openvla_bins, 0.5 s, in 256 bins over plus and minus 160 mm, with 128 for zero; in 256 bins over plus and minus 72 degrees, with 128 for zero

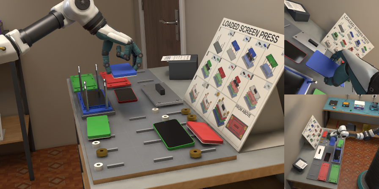R -61 -79 1217, 8 96 27, 98 -13 16, 61, tips 15 9 124, 23 85 125, 6 85 125, -10 42 56, -22 41 51. Base. Camera 1327, -7 -95 -32

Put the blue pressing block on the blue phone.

63 119 184 132 124 128 123 128 128 128 128 128 128 128 128 128 128 128 128 128 128 128 128 128 128
